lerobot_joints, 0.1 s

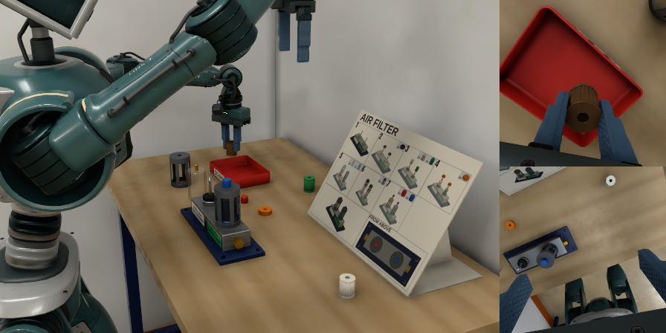R joints 124 5 -86 52 -66 115 -126, 480 -26 477, 0 0 -100, 0 -100 0, 110. L joints 70 71 -76 71 -94 84 39, 462 534 100, -1 -1 -100, -64 77 -1, 29. Torso joints 452. Base. Camera 156 -1096 674, 20 91 -36, 98 -22 -1
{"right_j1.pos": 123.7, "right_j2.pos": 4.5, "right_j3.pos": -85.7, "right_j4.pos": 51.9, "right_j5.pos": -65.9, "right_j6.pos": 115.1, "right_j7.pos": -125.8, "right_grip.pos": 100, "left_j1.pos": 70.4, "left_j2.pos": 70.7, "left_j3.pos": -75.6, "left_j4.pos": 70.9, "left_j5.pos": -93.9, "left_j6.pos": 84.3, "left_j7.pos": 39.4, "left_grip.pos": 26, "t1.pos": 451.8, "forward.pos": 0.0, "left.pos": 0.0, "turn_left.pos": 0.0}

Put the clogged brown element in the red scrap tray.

{"right_j1.pos": 123.7, "right_j2.pos": 4.5, "right_j3.pos": -85.7, "right_j4.pos": 51.9, "right_j5.pos": -65.8, "right_j6.pos": 115.1, "right_j7.pos": -125.8, "right_grip.pos": 100, "left_j1.pos": 69.4, "left_j2.pos": 68.5, "left_j3.pos": -75.6, "left_j4.pos": 65.0, "left_j5.pos": -94.4, "left_j6.pos": 82.7, "left_j7.pos": 45.6, "left_grip.pos": 0, "t1.pos": 451.8, "forward.pos": -0.1, "left.pos": -0.1, "turn_left.pos": 0.0}
